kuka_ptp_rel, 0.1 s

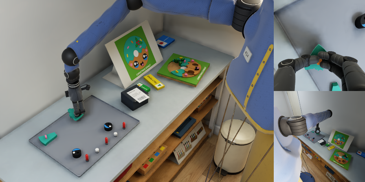R joints 89 42 -118 75 -61 7 23, 860 -424 51, -1 3 -100, -20 98 3, 0, tips 0 -12 159, 15 5 158, -15 12 161. Torso joints 854. Camera 851 949 1276, -18 -76 -63, -98 22 1

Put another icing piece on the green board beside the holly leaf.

PTP_REL {A1 0.24, A2 0.17, A3 0.08, A4 0.30, A5 -0.24, A6 -0.02, A7 0.06}
